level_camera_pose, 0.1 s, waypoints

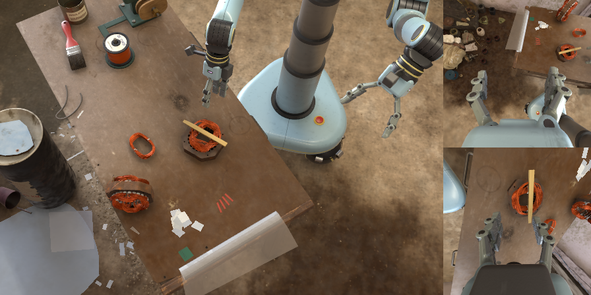R -10 1231 771, -9 95 -30, -52 -30 -80, 60. L 357 1004 572, -49 76 -43, -66 0 76, 104. Camera 1377, 1 90 44, 100 -1 0
R497808443491595470448470420060 L589751393451576457434500576104

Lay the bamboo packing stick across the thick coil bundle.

done
